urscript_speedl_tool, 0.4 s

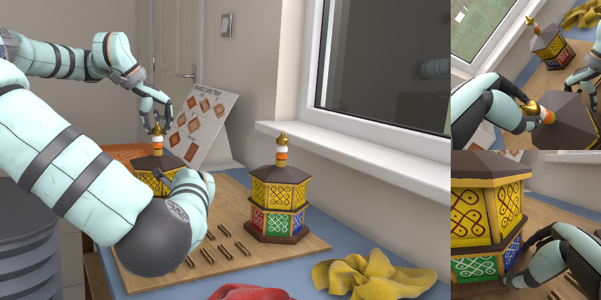R -100 383 869, -54 74 40, 58 -1 81, 33, tips 17 8 105, 14 71 105, 5 36 61. L -151 188 910, 0 100 -1, -96 -1 -30, 12, tips 13 -21 104, 13 -56 105, 6 -37 59. Base. Camera 415, 1 25 97, 100 -3 0

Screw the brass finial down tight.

speedl(in_tool([0.000, 0.000, 0.000, 0.00, 0.00, 0.00]), a=5) # right
rq_move(145) # right
set_thumb([0.000, 0.000, 0.000]) # right
set_index([0.000, 0.000, 0.000]) # right
set_middle([0.000, 0.000, 0.000]) # right
speedl(in_tool([-0.001, 0.001, -0.001, -0.01, 0.00, 2.01]), a=5) # left
rq_move(255) # left
set_thumb([-0.002, -0.004, -0.001]) # left
set_index([0.000, 0.000, 0.000]) # left
set_middle([0.000, 0.000, -0.004]) # left
set_base([0.000, 0.000, 0.000])
